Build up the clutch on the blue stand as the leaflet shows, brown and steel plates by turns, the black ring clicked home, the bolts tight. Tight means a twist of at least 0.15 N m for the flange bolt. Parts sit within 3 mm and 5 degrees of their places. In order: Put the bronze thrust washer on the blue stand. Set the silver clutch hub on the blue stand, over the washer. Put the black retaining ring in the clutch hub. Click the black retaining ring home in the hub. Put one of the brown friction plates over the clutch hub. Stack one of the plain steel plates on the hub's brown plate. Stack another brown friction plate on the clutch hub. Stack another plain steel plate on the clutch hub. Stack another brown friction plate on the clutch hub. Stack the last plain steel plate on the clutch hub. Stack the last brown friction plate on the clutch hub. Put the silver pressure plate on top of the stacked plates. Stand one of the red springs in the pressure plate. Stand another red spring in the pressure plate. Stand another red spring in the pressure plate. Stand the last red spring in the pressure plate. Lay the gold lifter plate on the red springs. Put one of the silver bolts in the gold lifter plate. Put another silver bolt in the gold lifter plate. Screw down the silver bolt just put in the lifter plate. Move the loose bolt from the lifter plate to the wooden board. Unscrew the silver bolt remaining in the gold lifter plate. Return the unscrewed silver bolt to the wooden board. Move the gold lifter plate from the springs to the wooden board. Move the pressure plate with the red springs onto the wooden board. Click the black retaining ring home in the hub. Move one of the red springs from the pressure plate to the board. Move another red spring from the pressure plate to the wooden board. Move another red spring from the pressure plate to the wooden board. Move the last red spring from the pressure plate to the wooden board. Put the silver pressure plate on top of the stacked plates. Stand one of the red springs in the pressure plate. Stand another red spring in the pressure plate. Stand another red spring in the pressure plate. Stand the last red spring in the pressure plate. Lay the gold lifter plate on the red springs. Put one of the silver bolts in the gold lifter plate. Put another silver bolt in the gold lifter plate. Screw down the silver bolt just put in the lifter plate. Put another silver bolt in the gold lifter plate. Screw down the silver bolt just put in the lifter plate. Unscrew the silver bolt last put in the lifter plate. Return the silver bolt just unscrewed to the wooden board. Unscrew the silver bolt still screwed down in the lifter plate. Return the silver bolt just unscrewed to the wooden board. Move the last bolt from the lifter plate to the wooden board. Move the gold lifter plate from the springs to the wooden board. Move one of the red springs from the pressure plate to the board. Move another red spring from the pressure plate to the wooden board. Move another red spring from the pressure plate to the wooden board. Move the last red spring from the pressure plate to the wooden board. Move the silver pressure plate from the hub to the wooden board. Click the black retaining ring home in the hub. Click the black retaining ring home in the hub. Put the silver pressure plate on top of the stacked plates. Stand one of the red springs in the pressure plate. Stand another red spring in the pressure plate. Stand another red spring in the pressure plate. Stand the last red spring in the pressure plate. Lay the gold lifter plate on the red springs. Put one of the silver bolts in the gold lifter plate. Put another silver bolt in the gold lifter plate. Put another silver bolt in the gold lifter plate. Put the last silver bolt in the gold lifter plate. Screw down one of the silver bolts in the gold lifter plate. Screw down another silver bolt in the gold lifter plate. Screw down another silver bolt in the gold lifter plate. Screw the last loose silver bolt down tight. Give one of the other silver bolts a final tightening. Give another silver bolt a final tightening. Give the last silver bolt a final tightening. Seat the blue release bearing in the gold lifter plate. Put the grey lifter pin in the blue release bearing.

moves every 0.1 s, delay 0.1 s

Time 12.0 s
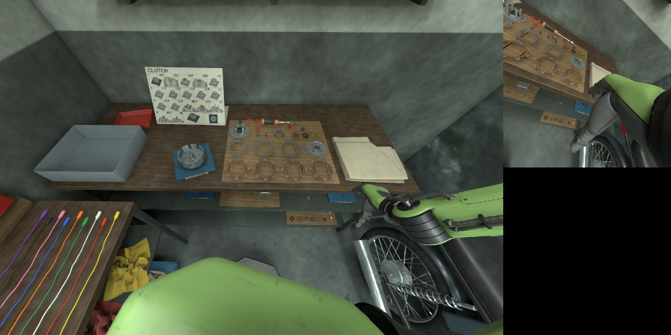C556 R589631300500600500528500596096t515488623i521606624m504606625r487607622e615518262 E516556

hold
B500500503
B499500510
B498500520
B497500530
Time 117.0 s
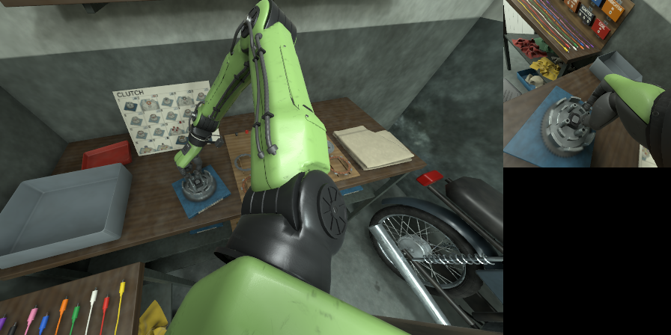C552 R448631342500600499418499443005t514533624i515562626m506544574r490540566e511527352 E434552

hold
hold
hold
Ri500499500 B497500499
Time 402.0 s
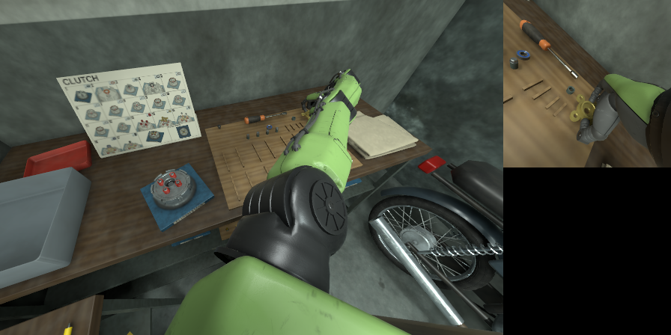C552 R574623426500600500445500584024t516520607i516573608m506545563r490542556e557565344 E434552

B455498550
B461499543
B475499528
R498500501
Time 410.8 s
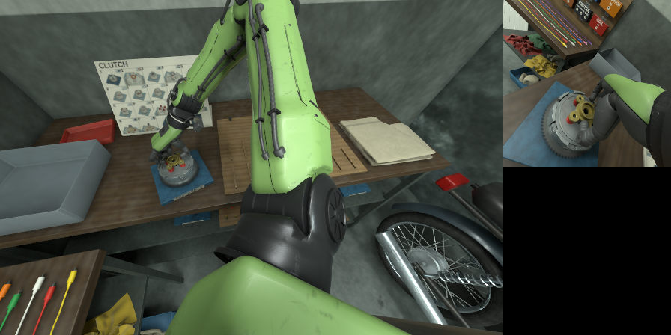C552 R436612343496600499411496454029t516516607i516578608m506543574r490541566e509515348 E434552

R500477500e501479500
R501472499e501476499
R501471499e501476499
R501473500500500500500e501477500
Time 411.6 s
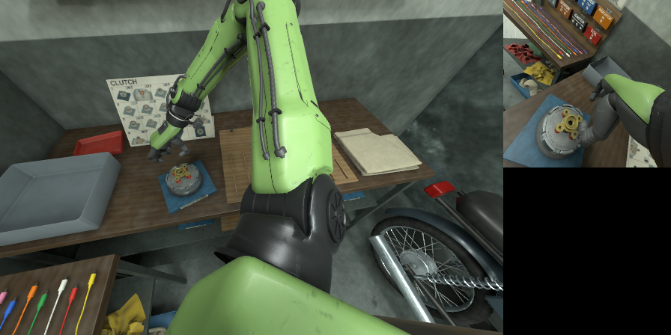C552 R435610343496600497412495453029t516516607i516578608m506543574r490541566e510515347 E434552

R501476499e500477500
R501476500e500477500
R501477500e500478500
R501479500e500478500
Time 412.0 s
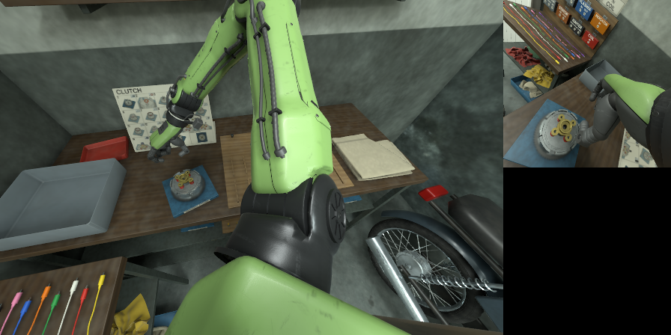C552 R435610343496600498412495453029t516516607i516578608m506543574r490541566e510515347 E434552

R501483499e499480501
R501488499e499486501
hold
hold
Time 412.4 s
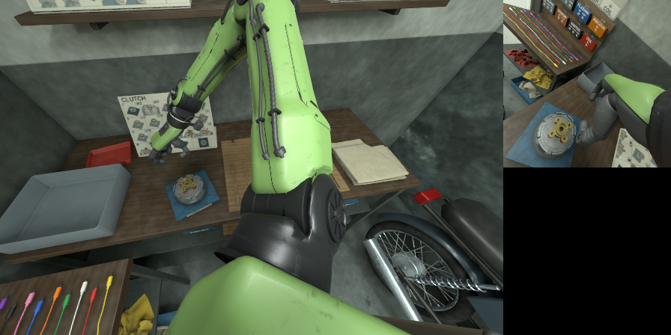C552 R436611343496600498412496453029t516516607i516578608m506543574r490541566e510515348 E434552

hold
hold
hold
R503508508500503500500t500504499i500495499
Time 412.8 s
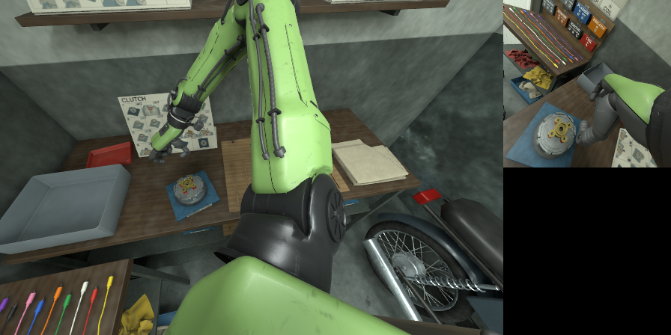C552 R436611343496600498412496453029t516516607i516578608m506543574r490541566e510515348 E434552

R507518517499508500500t501512500i501488500
R513527526497512499500t501512500i501488500
R518532532497515499500t500502499i500499499m500500499
R521534534497517499500t499496500i500498500m499500500
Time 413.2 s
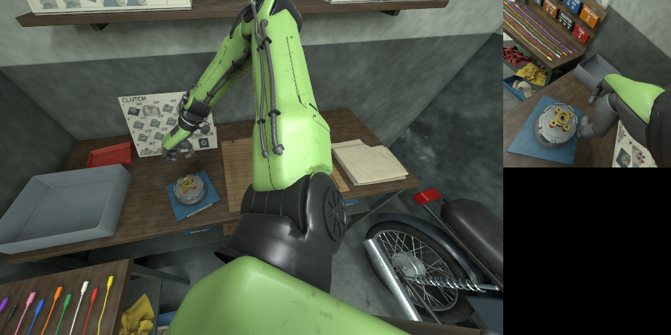C552 R440620352497600496406495466013t517526607i517567608m506543574r490541566e513522350 E434552

R524532534498518498500t500502500i500498500m499500500
R527531534498518498500t500497500i501496500m500500499
R529529533498518498500t500501500i500498500m501500500
R531529533498518498500t500500499
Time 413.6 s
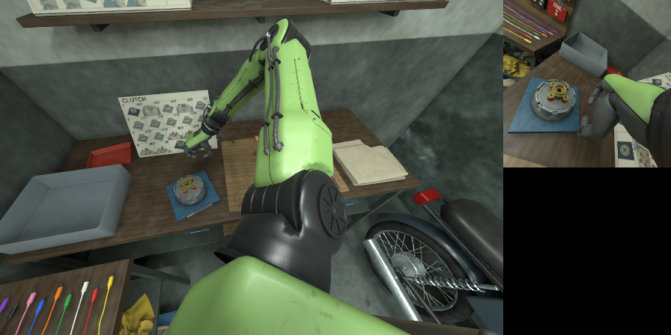C552 R451635366497600492400496492015t517524607i518566608m506543573r490541566e521534354 E434552

R533527532498518498500t500505499i500497499m500500499r500500499
R535525530498518498500t501504500i500499500m500500501r500500501
R536522529498518497500t501502500i501498499m499500500r500499500
R537521528498518497500t501502500i500501500m500500501r500500501
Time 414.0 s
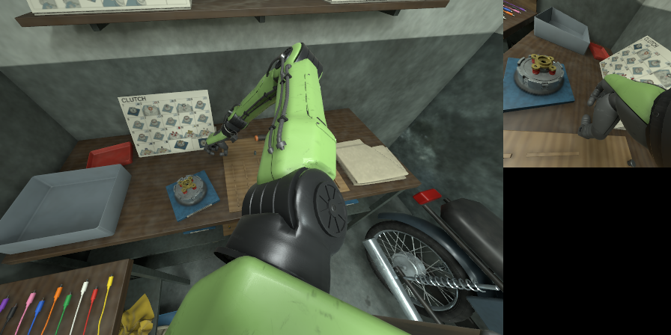C552 R466646380497599489402499519011t517528606i518564607m506543573r490540566e530544354 E434552

R538520528499518497500t500501500
R540519527499519497500
R541517525498518497500
R541515523498518497500
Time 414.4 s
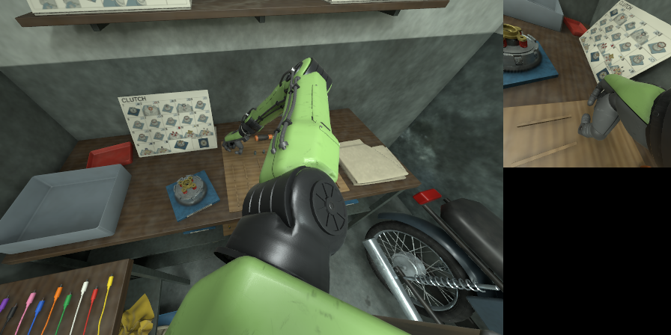C552 R483654392498599487411504546010t517529606i518565607m506543574r490540566e538551353 E434552

R541513522499518497500
R539511519499517497500
R535509516499515497500
R528506512500512498500
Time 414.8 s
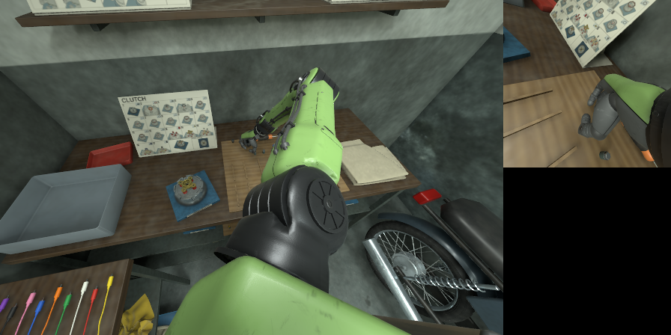C552 R501659401498599485426509567010t517529606i518565607m506543574r490540566e543555351 E434552

R520504509500508499500
R512502505500505499500
R507501503500503499500
hold
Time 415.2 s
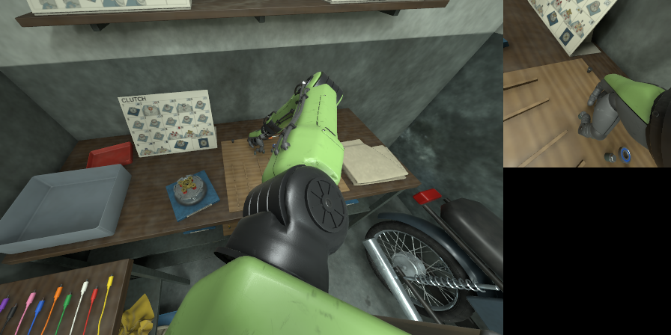C552 R508661404498599485434510575010t517529606i518565607m506543574r490540566e546557350 E434552

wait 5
R500500500
hold
hold
R499504500502504499500
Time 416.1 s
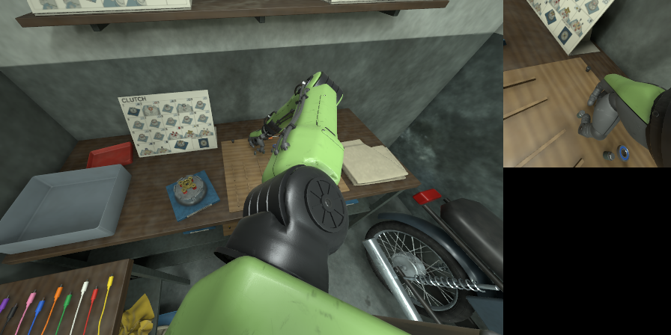C552 R509661404498599485435510575010t517529606i518565607m506543574r490540566e546557350 E434552

R499507499504508498500
R499508499506509498500
R499507499507510498500
R500505499507508498500
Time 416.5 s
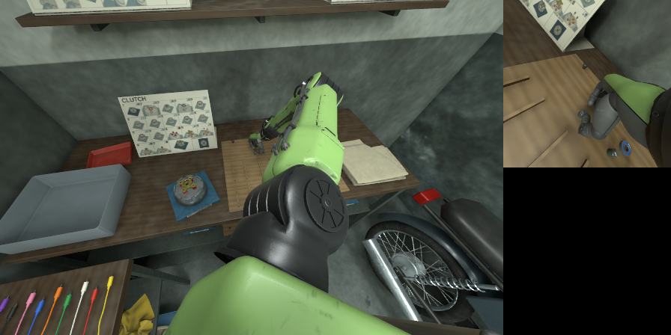C552 R509664405499600492444507582010t517529606i518565607m506543574r490540566e546557350 E434552

R500503499505506499500
R500502499503504499500
R500501499502502500500
R500500499501501500500
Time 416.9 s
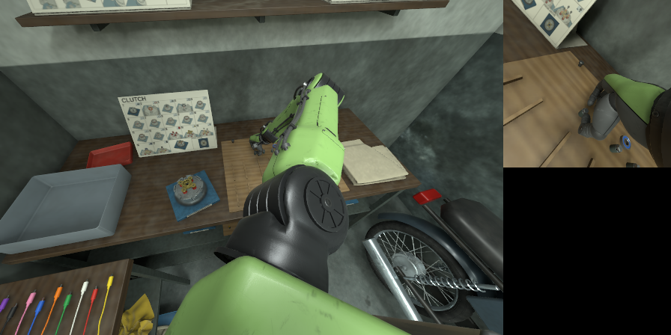C552 R509665404501600498451502587010t517529606i518565607m506543574r490540566e547558350 E434552

hold
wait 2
Rt500505500i500496501
hold
Ri500495500
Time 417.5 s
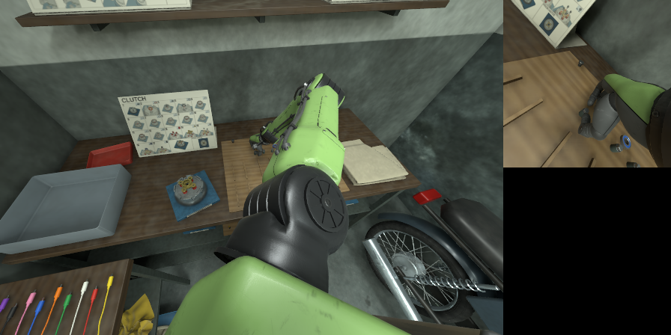C552 R509666404500600499451501587009t517529606i518564608m506543574r490540566e547558350 E434552

Rt500502500i501495500
Ri501495500
Rt500501500i501495500
Rt500502500i500495500
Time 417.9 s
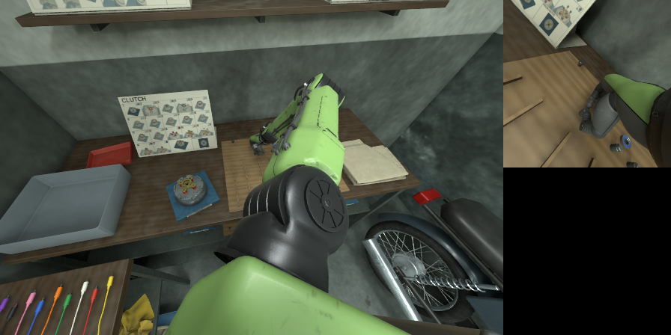C552 R509666404500600499451501587001t517534606i519558608m506543574r490540566e547558350 E434552

Rt500503500i500495500
Rt500501500i500500499
Rt501501499i501497498r500500499
Rt501503497i501495496m500500497r500500497
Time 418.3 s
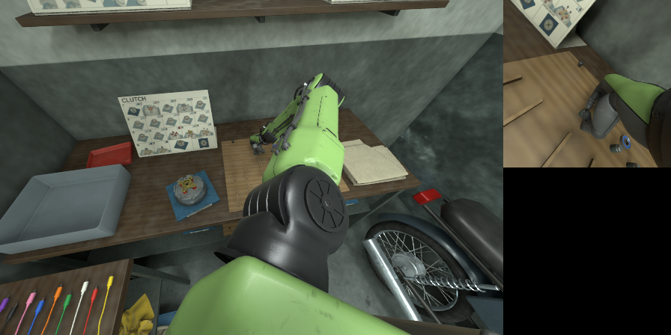C552 R509665405500600499451501587000t517535607i518555609m506543574r490540566e547558350 E434552

hold
Rt500504498i501494497m500500497r500500497
Rt500505498m500500497r500500497
Ri501494497m500500497
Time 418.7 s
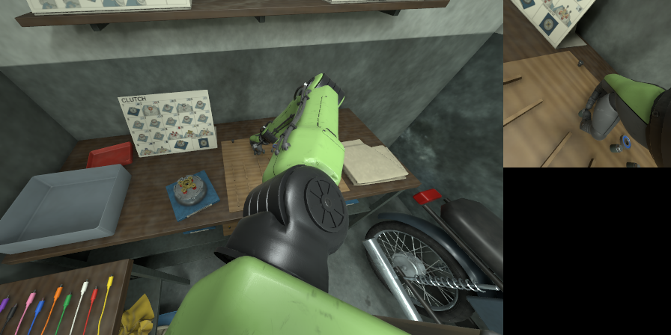C552 R509666404500600499451501587000t518535606i519555608m507543571r490541563e547558350 E434552

Rm500500497r500500497
hold
R500498499m500500497r500501497
R500491499e501492500
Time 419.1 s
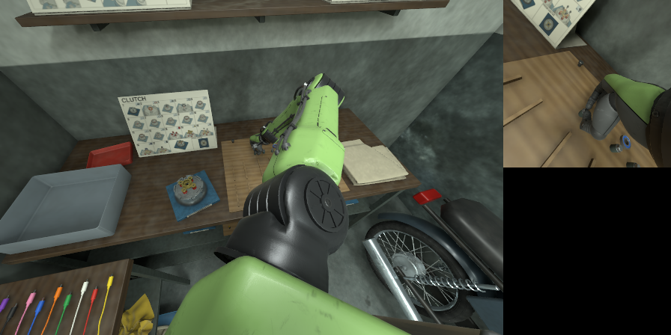C552 R509666404500600499451501587000t518535606i519555608m507543568r490541560e547558350 E434552

R500483499e501484500
R500476499m500501498r500501498e499479500
R500472499e498476501
R500471500e498476501
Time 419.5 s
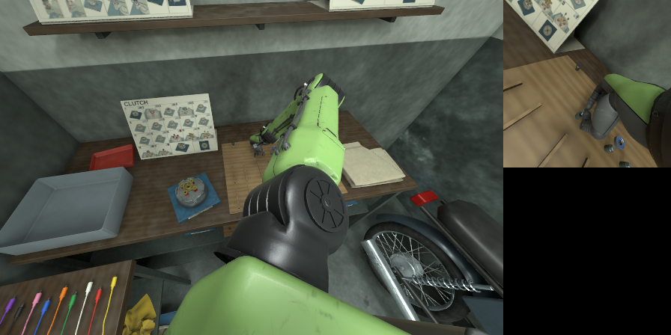C552 R509665404500600498451501587000t518535606i519555608m507544565r490542557e547558350 E434552

R501472499m500501498r500501499e499477501
R501474498e500478500
R501478497e502480499
R501486497e503487499
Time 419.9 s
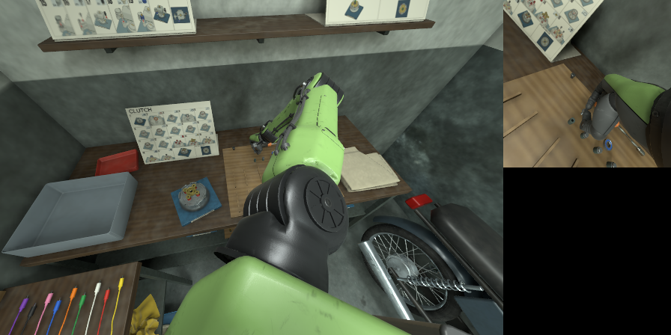C552 R509665405500600498451502587000t518535606i519555608m507545563r490543556e546558350 E434552

hold
hold
hold
hold
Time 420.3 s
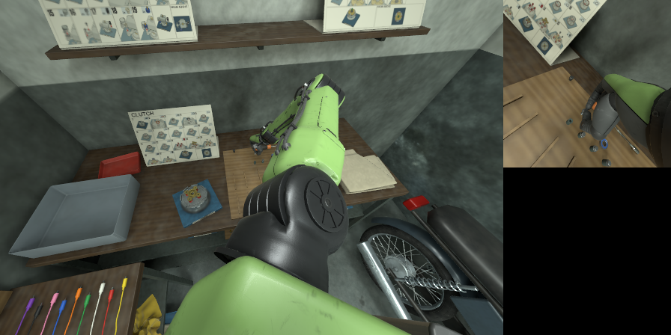C552 R509666404500600499451501587000t518535606i519555608m507545562r490543556e547558350 E434552

hold
B500500504
B500500515
B500500530
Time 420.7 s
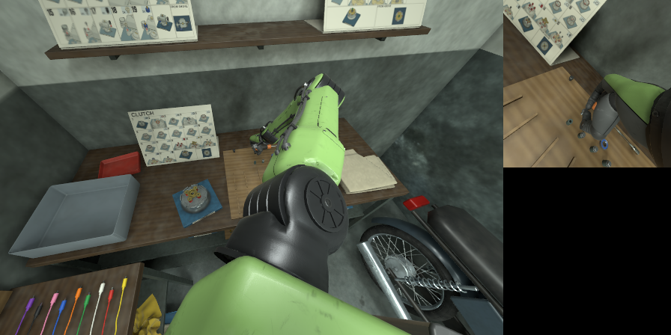C552 R509666404500600499451501587000t518535606i519555608m507545562r490543556e547558350 E434552

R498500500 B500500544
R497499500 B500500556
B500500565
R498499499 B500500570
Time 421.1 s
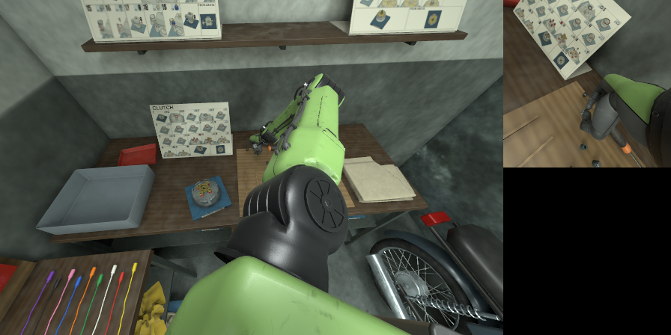C552 R508666404500600499451501587000t518535606i519555608m507545562r490543556e547558350 E434552

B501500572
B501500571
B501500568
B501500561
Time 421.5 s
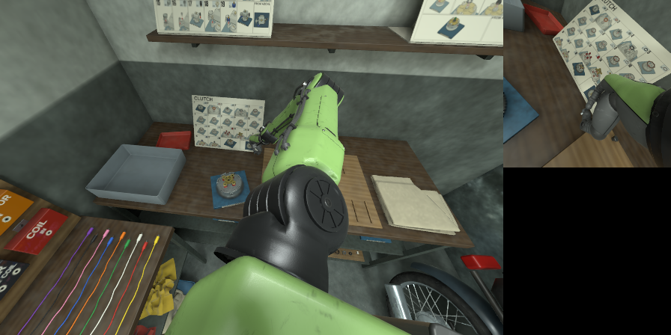C552 R508665404500600499451501587000t518535606i519555608m507545562r490543556e546558350 E434552

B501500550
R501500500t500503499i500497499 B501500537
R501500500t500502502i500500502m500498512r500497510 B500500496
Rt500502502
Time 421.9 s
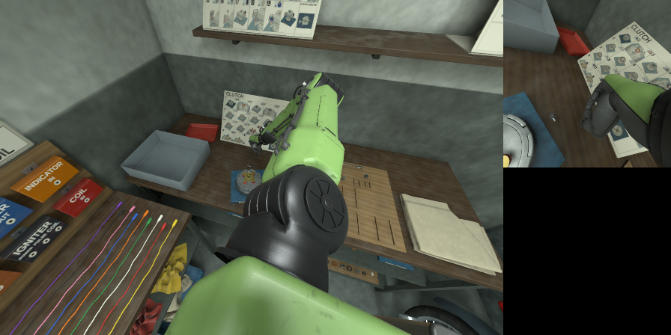C552 R508665404501600499451502587000t518538605i520550606m507545562r490543556e547558350 E434552

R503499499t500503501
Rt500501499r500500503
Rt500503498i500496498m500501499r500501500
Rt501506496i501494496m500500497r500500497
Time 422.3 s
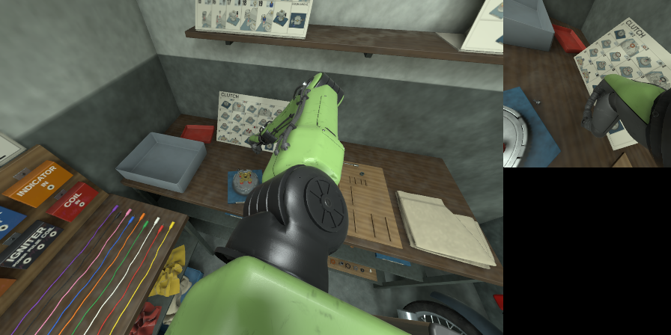C552 R508665404500600499451501587000t517540607i519552608m507543574r490540566e545558350 E434552

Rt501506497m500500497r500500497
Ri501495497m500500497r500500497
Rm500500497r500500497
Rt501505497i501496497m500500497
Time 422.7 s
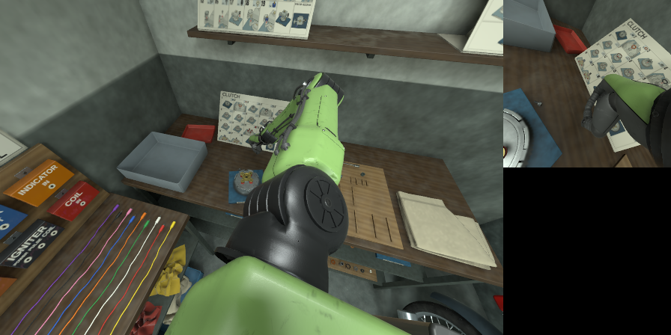C552 R508665404500600499451501587000t517540606i519550607m507543571r490540563e546558350 E434552

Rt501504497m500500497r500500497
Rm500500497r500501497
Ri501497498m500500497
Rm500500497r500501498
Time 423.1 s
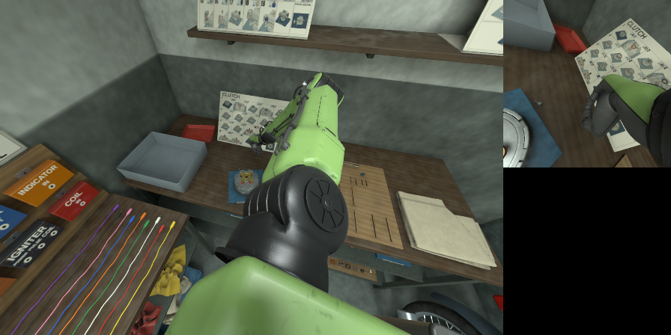C552 R508665404500600499451501587000t518540606i520550607m507543567r490541559e547558350 E434552

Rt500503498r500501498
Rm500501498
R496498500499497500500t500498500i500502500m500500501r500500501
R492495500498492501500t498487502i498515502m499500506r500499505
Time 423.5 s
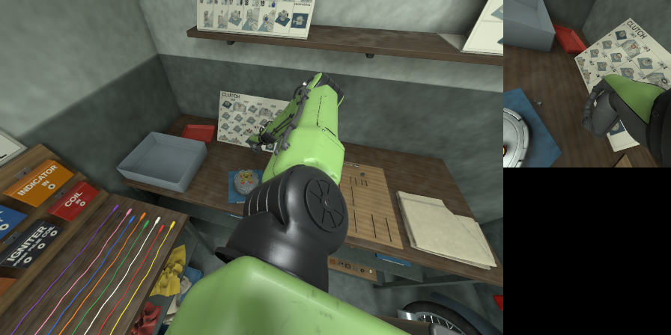C552 R508665404500600499451501587000t518540605i520550607m507544564r490542556e546558350 E434552

R488492500497488501500t498479502i497526501m499499509r500500507
R485490499496485501500t498478501i496525501m499500509r500500507
R483487498496483501500t499487500i497515499r500499505
R483485497496482502500t500494499
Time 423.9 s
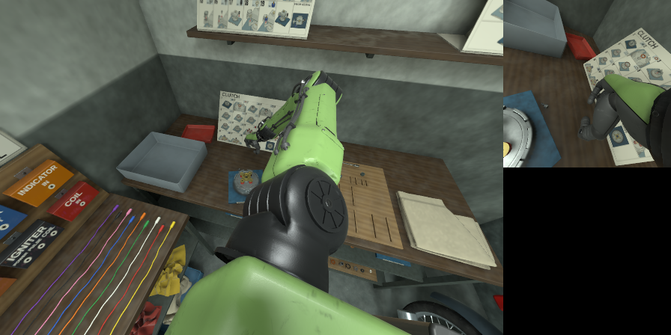C552 R503662404500600494438504578022t516521607i518573608m506543572r490542563e545557351 E434552

R484484496496482502500
R485483495496482502500t501500500
R486481494496482503500i500499500
R486480494496482503500
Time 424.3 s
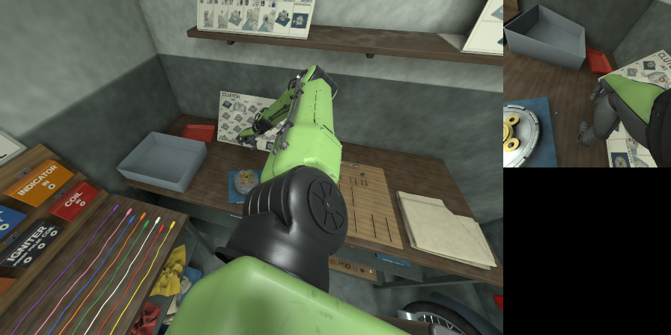C552 R496656402500599488419507558030t516516607i516579607m506543575r490540566e541554352 E434552

R486479492496482503500t500501500
R487478491496482503500
R487476490495482503500
R488475489495482503500
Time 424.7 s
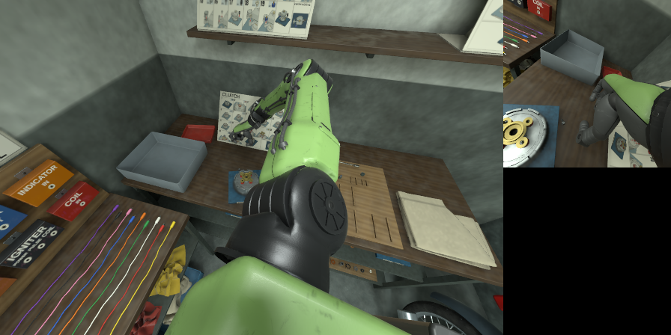C552 R490647399499598482406505533029t516516607i516578608m506543575r490540566e538551353 E434552

R489476489496483503500
R490478490497485503500
R492482491497488503500
R494487493498491502500
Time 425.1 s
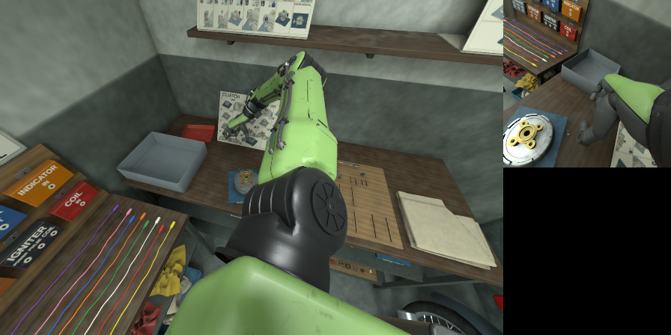C552 R485637395500597477400502508029t516517607i516578608m506543575r490540566e533548354 E434552

R497491495498495501500
R498494497499497501500
hold
R499499499500499500500
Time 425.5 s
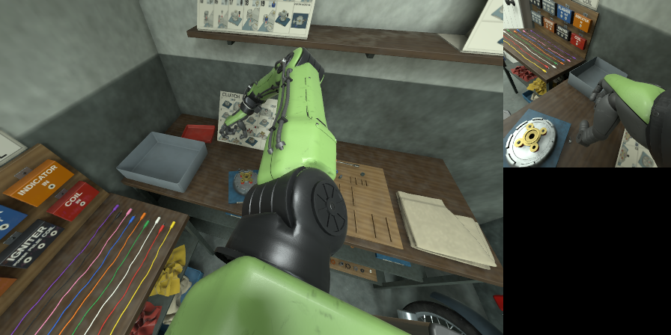C552 R484632392500597474400500499029t516517607i516578608m506543575r490540566e532546354 E434552

hold
R500500499
hold
R500502500
R500506500e500506500
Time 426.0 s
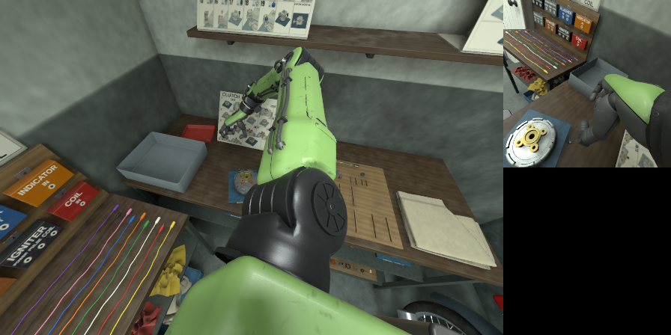C552 R484632392500597474400500498029t516517607i516578608m506543575r490540566e532546354 E434552

R500511500e500512500
R500517500e500517500
R500522500e500521500
R500525500e500523500
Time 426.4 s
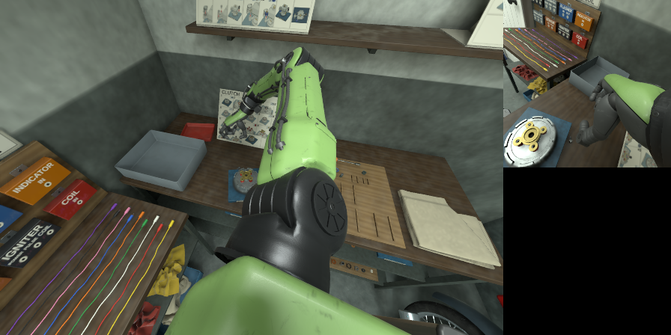C552 R484632392500597474400500498029t516517607i516578608m506543575r490540566e532546354 E434552

R500527500e501523500
R499526500e500523500
R499525501e500522500
R499523501e500522500
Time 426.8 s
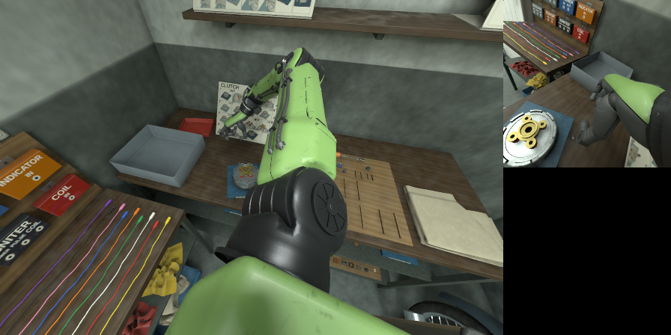C552 R484634392501597475400500498029t516517607i516578608m506543575r490540566e532546354 E434552

R500522501e500522500
R500523501e500522500
R499524501e500522500
R499523501e500522500
